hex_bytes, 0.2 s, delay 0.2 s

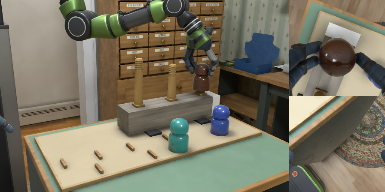R -371 350 702, 56 82 -13, -13 -7 -99, 126, tips 0 -75 146, 12 74 147, -12 74 147. L 202 252 1050, 21 94 25, 71 3 -70, 50, tips 0 34 145, 12 -33 147, -12 -33 147. Base. Camera 433, 0 32 95, 100 -2 0

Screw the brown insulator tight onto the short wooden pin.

8008008008008008000008008008008008008008008008007FC7F37FE669804C52C1C80078C7EC8008537F48008567F5800800800
